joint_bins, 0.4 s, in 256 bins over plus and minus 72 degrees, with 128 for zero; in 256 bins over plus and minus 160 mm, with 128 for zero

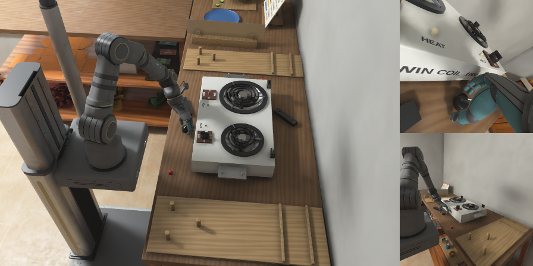R joints -74 29 -19 119 -33 51 134, 326 220 18, 0 0 -100, 62 -79 0, 50, tips 12 8 104, 18 70 105, 3 70 105. Torso joints 551. Base. Camera 480 -814 1140, -6 67 -74, 100 9 0

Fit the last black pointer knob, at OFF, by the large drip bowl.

128 128 128 128 128 128 128 130 129 133 128 128 123 127 128 124 128 128 128 128 128
